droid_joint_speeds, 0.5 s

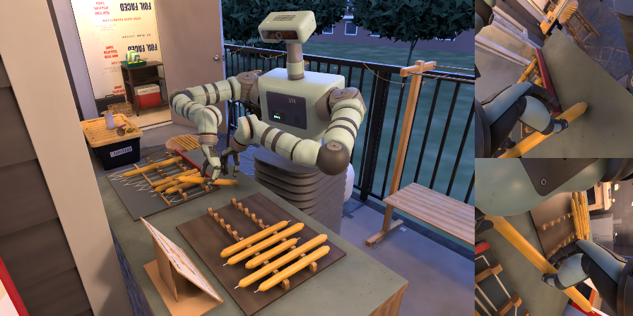R joints 88 42 -69 102 90 -78 9, 529 -16 952, 41 -29 -87, 11 96 -27, 15, tips 13 27 104, 19 54 105, 3 54 105. L joints 77 40 -63 117 92 -79 24, 409 -20 926, 16 11 -98, -7 99 10, 27, tips 13 -19 105, 17 -59 105, 3 -59 105. Torso joints 218. Base. Camera 1080 711 1468, -63 -64 -44, -70 71 -4

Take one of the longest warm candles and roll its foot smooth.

[-0.02, -0.01, -0.01, 0.00, -0.03, 0.02, 0.00, 1.00, 0.000, 0.000, 0.000, 0.000, 0.000, 0.000, 0.000, 0.000, 0.000, 0.03, -0.05, -0.09, 0.00, 0.06, -0.06, 0.15, 0.66, 0.000, 0.000, 0.000, 0.000, 0.000, 0.000, 0.000, 0.000, 0.000, 0.000, 0.000, 0.000, 0.000]
